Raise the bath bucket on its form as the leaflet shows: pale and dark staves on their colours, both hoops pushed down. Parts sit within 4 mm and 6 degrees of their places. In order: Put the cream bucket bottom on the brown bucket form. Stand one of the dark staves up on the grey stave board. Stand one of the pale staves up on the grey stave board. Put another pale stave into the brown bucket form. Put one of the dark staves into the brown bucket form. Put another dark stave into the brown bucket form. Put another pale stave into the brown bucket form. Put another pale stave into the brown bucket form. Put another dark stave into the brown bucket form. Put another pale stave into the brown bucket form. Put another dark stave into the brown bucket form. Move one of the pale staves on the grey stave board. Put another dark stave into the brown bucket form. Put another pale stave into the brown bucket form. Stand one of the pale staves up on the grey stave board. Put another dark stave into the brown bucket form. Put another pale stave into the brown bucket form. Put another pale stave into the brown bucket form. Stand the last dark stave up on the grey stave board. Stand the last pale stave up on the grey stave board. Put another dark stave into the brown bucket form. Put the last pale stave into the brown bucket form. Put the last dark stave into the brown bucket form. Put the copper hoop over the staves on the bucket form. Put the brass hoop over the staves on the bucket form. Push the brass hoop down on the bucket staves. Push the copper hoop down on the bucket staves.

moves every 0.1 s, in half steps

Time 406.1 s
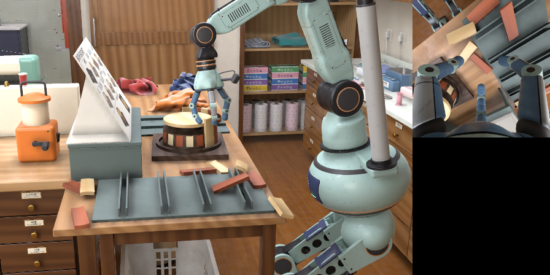C518 R505612650515598486423502436072t500456647i538522647m462522647e572514681

R520542406493428495500
R520560413493426493500
R518570415495426493500
R518570417497428493500
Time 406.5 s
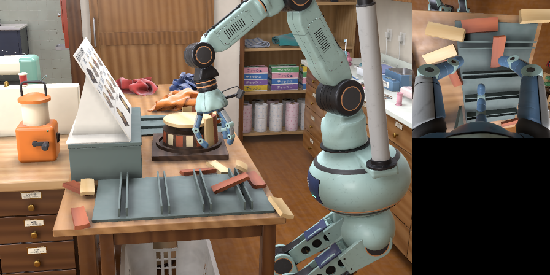C518 R510623630525597493469502405072t500456647i538522647m462522647e561521671

R521568419497430493500
R518564425497434493500
R514550444499452496500
R510532467500472498500
